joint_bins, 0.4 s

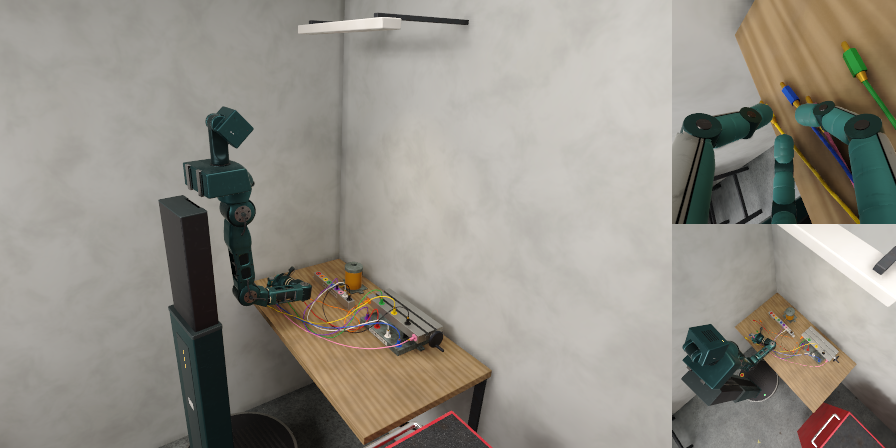R joints 7 -4 85 87 -106 80, 308 186 905, -11 76 -64, 10 -63 -77, 24, tips 0 -20 153, 18 10 152, -18 10 153. Torso joints 784. Base. Camera -559 -1319 1940, 59 71 -37, 77 -64 2

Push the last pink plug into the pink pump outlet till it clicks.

113 130 118 129 142 121 42 128 128 128 128 128 128 128 128 128 128 128 128 128
